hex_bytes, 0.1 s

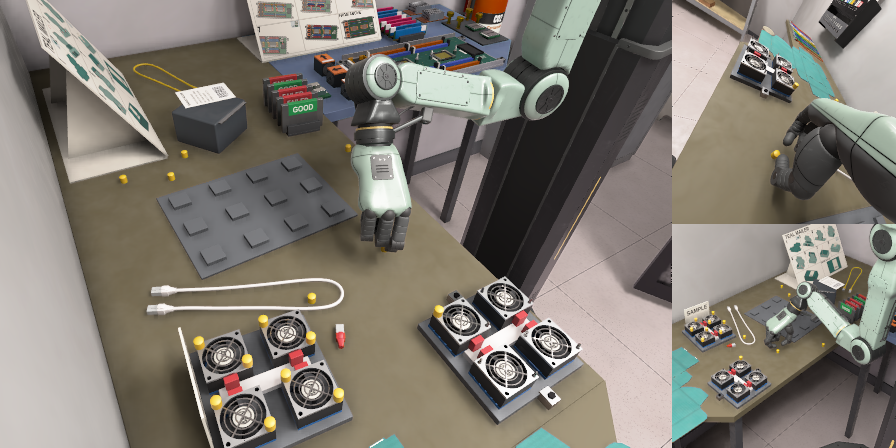R 113 565 567, 0 100 0, 14 0 -99, 8, tips 23 37 129, 24 76 131, 8 52 89, -14 48 80. Base. Camera 594, 4 69 73, 100 -5 0

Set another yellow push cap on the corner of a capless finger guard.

80081085D800800800EE2800800800800800800800800800800800800800800800
